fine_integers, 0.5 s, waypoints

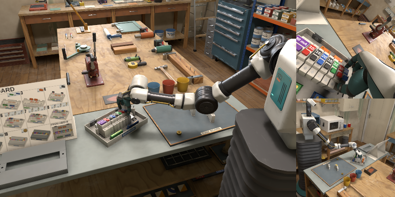R 607 -410 70, 0 -1 -100, 74 -67 1, 28, tips 15 17 124, 15 75 126, 7 45 63, -10 43 56, -22 42 51. Base. Camera 451 646 812, 2 -85 -53, -100 -2 -1
60713,-41040,7040,28658,12637,-38,2795,1465,1725,12445,1458,7522,12570,670,4520,6288,-1036,4299,5565,-2215,4232,5075,0,0,0

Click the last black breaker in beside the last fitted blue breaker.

60638,-41005,8532,28627,12773,-60,3781,1465,1053,12441,1471,8284,12569,671,4412,7225,-1031,4067,6210,-2105,3905,5749,-21,17,3
